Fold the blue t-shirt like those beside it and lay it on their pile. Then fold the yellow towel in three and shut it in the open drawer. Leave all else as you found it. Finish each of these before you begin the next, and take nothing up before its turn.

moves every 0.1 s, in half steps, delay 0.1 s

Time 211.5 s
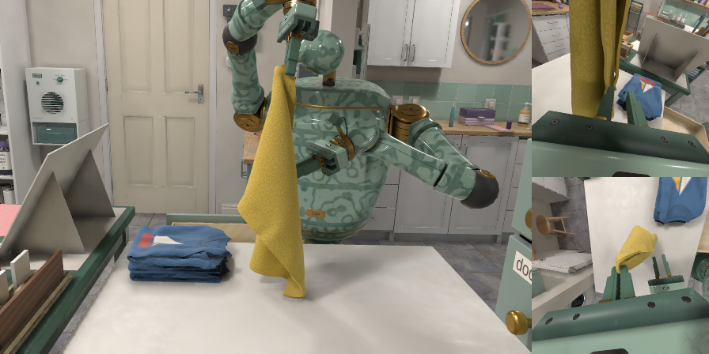C515 R512513490490594466477531592003e484492565 L516569508414536465462499593022e629575510

L484504494
L488504497
L492502499
hold
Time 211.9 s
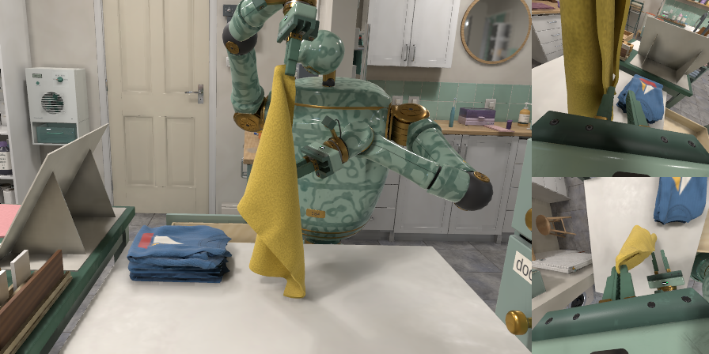C515 R512513490490594466477531592003e484492565 L513570507414536465462500593022e625577509

hold
hold
hold
hold
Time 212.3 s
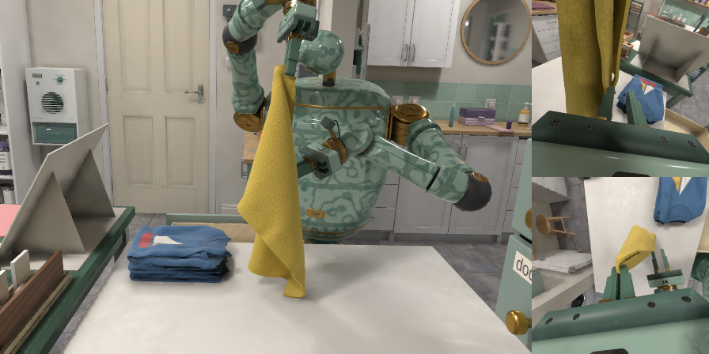C515 R512513490490594466477531592003e484492565 L512571507414536465462500593022e625577509

hold
hold
L500498500
L500500496
L501500494
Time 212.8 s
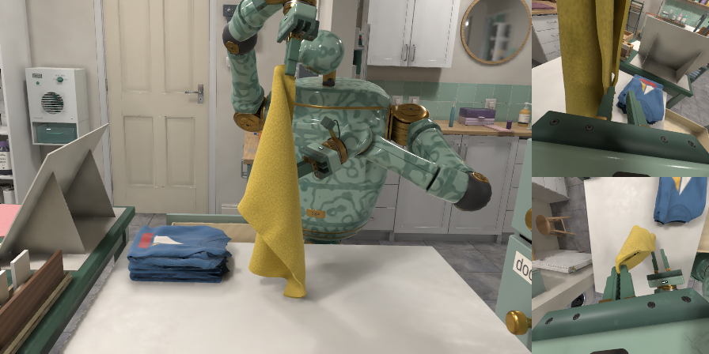C515 R512513490490594466477531592003e484492565 L512571507414536465462499593022e625577509

L501500494
L497500494
L492502495
L488504497
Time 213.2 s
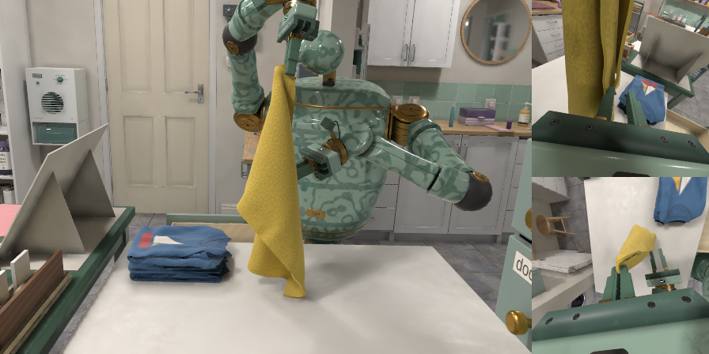C515 R512513490490594466477531592003e484492565 L512571505414536465462499593022e625577509

L488504497
L488504497
L490502497
L490502497
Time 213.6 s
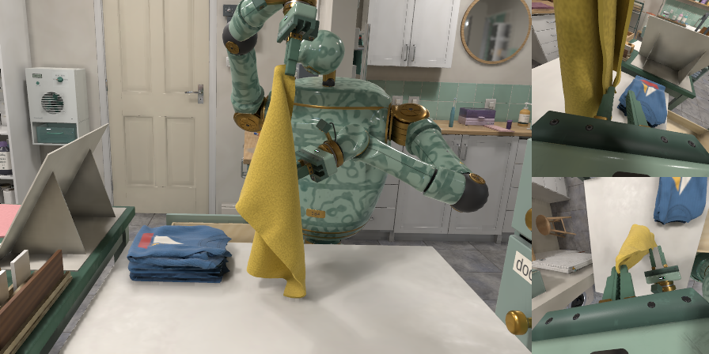C515 R512513490490594466477531592003e484492565 L509572504414536465462499593022e623577509

L492502497
L494502497
L496500498
hold
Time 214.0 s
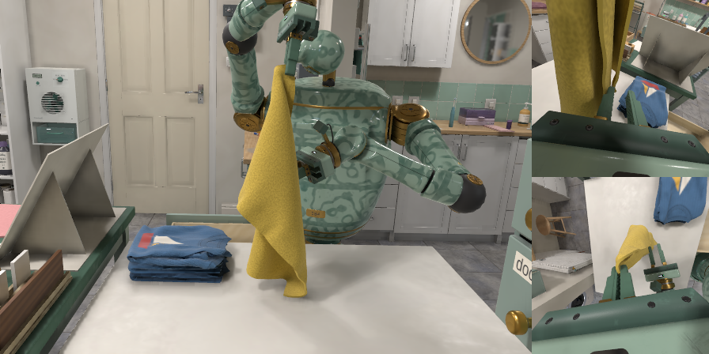C515 R512513490490594466477531592003e484492565 L508573503414536465462499593022e622578509

hold
hold
hold
hold
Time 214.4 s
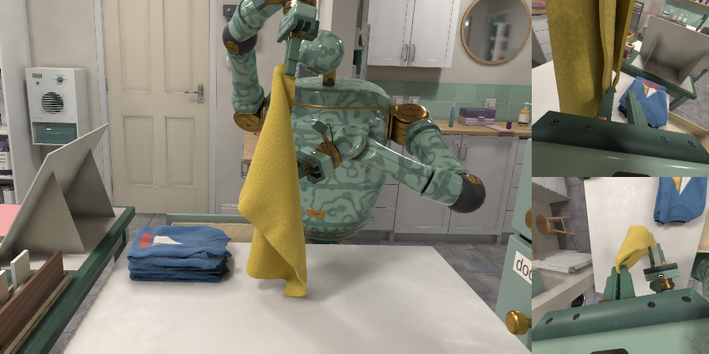C515 R512513490490594466477531592003e484492565 L507573503414536465462499593022e621578509

hold
hold
hold
hold
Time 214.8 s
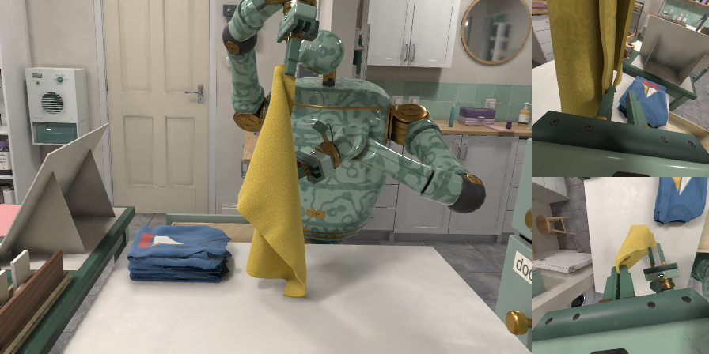C515 R512513490490594466477531592003e484492565 L508573503414536465462499593022e621578509

hold
hold
hold
hold
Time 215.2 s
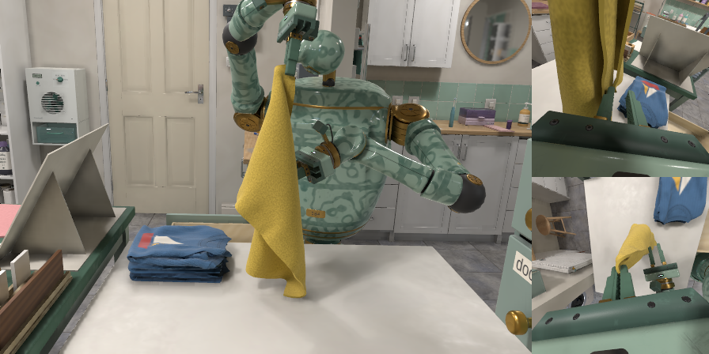C515 R512513490490594466477531592003e484492565 L508573503414536465462499593022e621578509

hold
hold
hold
hold
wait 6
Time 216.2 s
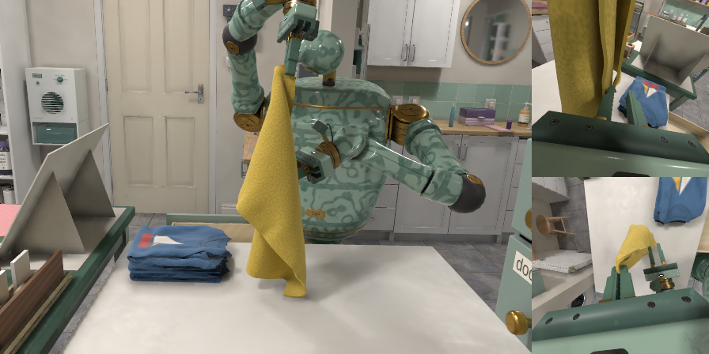C515 R512513490490594466477531592003e484492565 L508573503414536465462499593022e621578509

hold
hold
hold
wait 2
L506498505
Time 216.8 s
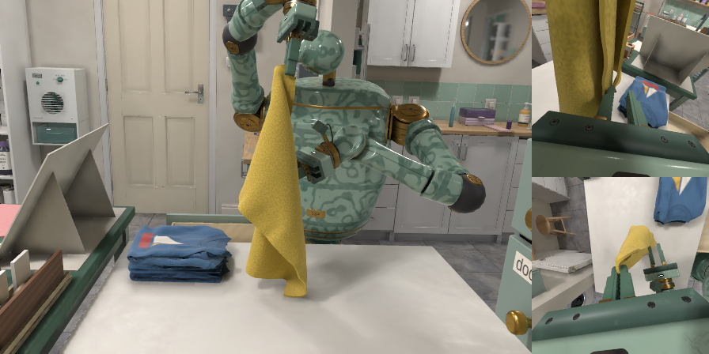C515 R512513490490594466477531592003e484492565 L508573503414536465462499593022e621578509

R500500502 L511498507500500500504
L517496508
R500502502 L523494510498500500503
L529492511
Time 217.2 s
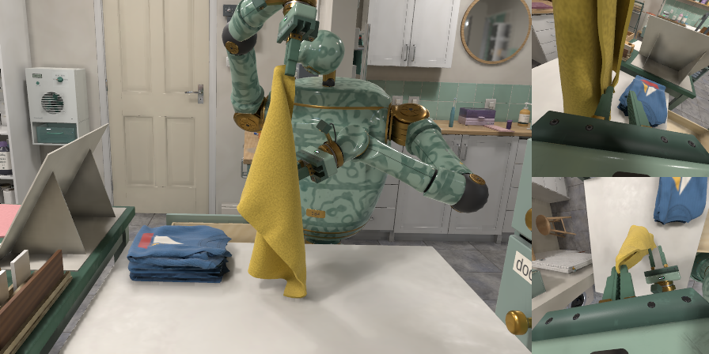C515 R512514490490594466477531592003e484492565 L510572504414536465462500593029e623578509

R500502502 L533492515500500500504
R500504504 L533494515
R497508506 L532498517
R493514509 L528504521500506498500
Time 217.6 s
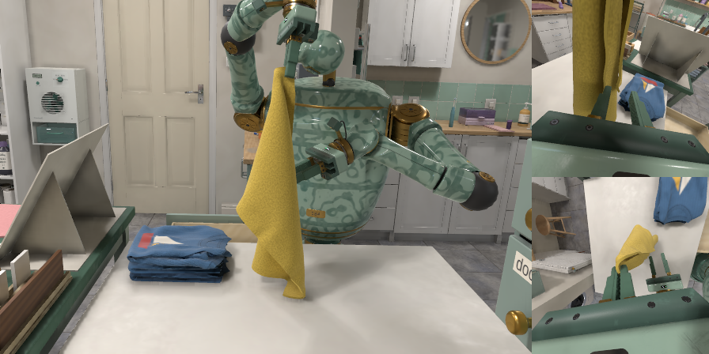C515 R512515491490594466477531592003e483492566 L517571507414536465462500593032e629577511

R489520513 L524512525500510498504
R484524514 L519518526500514498500
R484526516 L515522526500514496500
R484526518 L512522523500512496500
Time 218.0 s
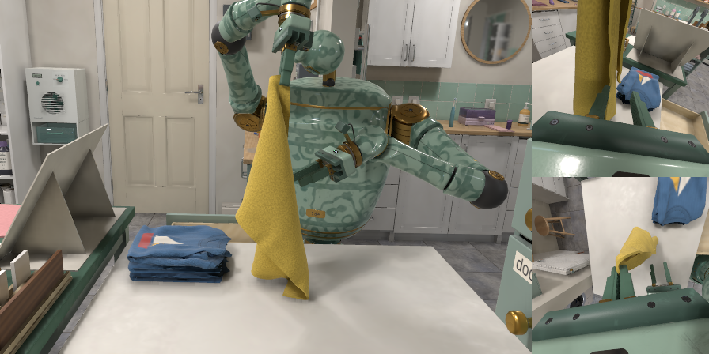C515 R510519493490594466477531592003e477492567 L522574512412538471469500595036e636576513

R482526520 L506520519500512498500
R480526520 L503520514500510498500
R482524520 L499520510500506498503
R482524522 L497518510500504500500
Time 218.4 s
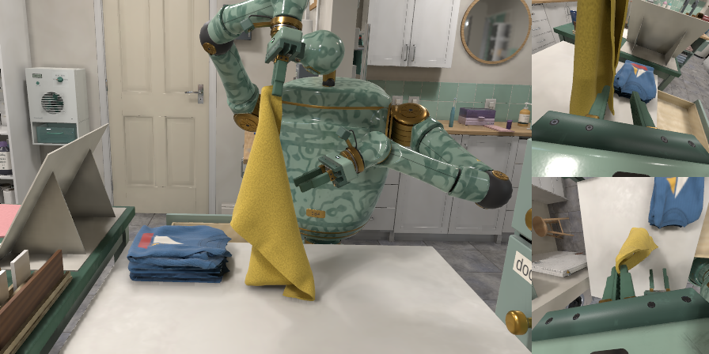C515 R506525497490594466477531592003e469492570 L523579516411539478476501597036e640577515

R482524522 L495518510500504500500
R482524522 L493518507500504500500
R482522522 L491518505500504498500
R482522522 L493516505500504498500
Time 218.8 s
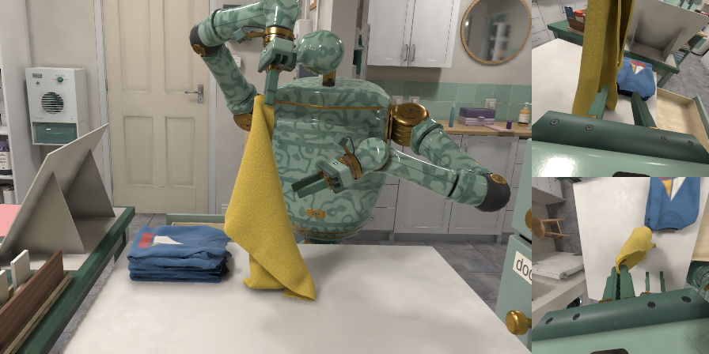C515 R502530501490594466477531592003e462493572 L522583517410540481479501598039e640579516

R482524522 L493516507500504500500
R481524524 L493518507500504500500
R482522522 L493518505
R482522522 L493516505500504498500
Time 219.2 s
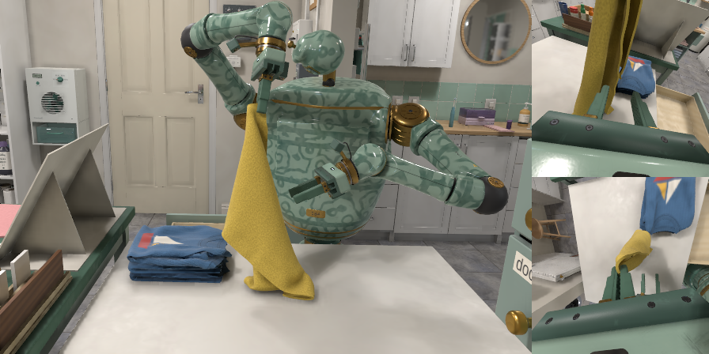C515 R498536506490594466477531592003e455495576 L520586518410540483482501598039e639581517

R482524522 L493516507
R484522520 L493516505500504500500
R486518519 L495514506
R489512513 L498510504500502500500
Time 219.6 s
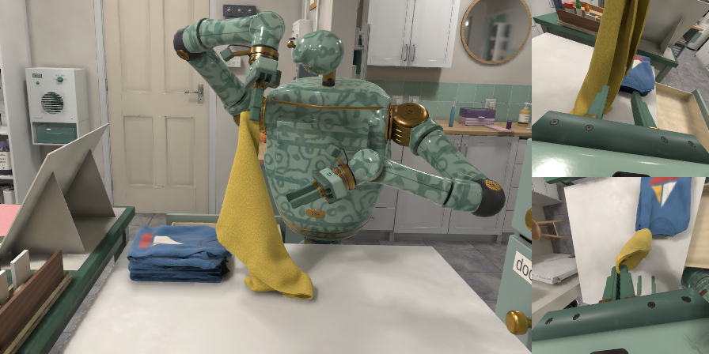C515 R495541510490594466477531592003e450497579 L519590519410541486485501599039e638583517

R491508509 L498506504
hold
hold
hold
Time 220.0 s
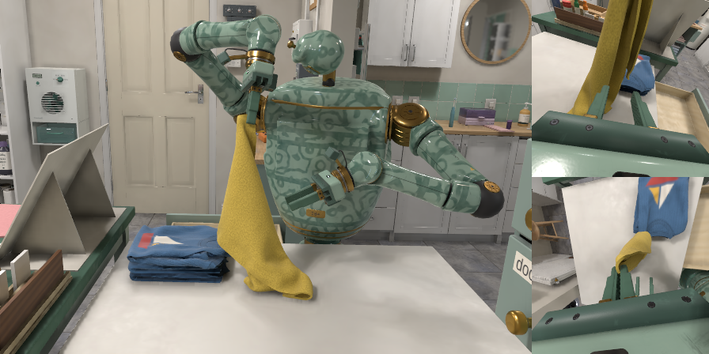C515 R493542512490594466477531592003e447498580 L518591519410541486485501599039e638584517

hold
hold
hold
hold
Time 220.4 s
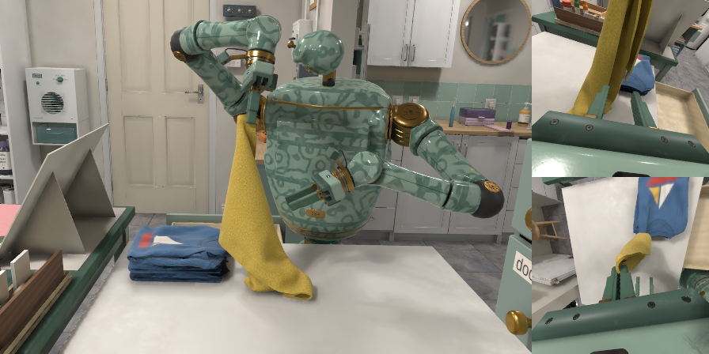C515 R493542512490594466477531592003e447498580 L518591519410541486485501599039e638584517

hold
hold
hold
hold
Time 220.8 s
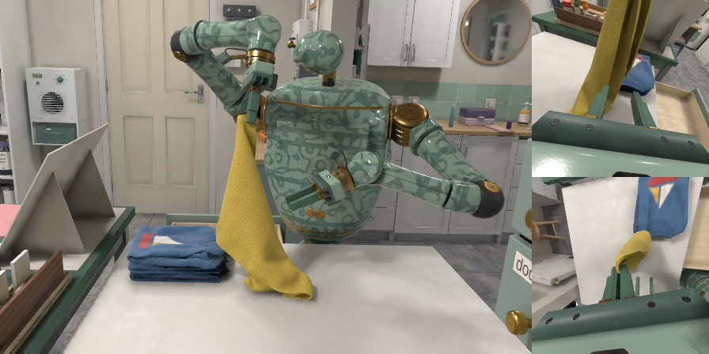C515 R493542512490594466477531592003e447498580 L518591519410541486485501599039e638584517

hold
hold
hold
hold
